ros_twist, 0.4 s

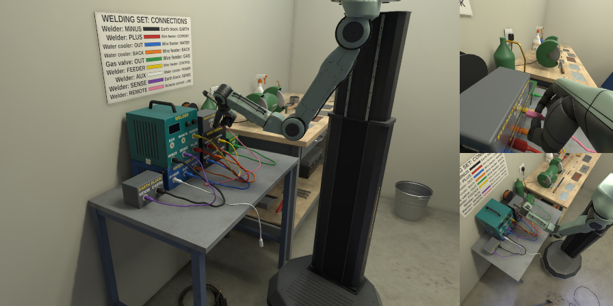R 147 -604 1015, 9 -42 -90, -99 -13 -4, 1, tips 23 41 128, 24 68 130, 8 54 75, -14 52 67. Base. Camera 1244 469 1480, -69 -63 -37, -67 74 0

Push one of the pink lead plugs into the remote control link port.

twist: {linear: {x: 0.000, y: 0.000, z: 0.000}, angular: {x: 0.00, y: 0.00, z: 0.00}}
gripper: {position: 0.000}
thumb: {thumb_x: -0.002, thumb_y: -0.023, thumb_z: 0.013}
index: {index_x: -0.005, index_y: 0.018, index_z: 0.015}
middle: {middle_x: 0.000, middle_y: 0.003, middle_z: 0.000}
ring: {ring_x: 0.000, ring_y: -0.001, ring_z: 0.001}
cmd_vel: {linear: {x: 0.000, y: 0.000}, angular: {z: 0.000}}
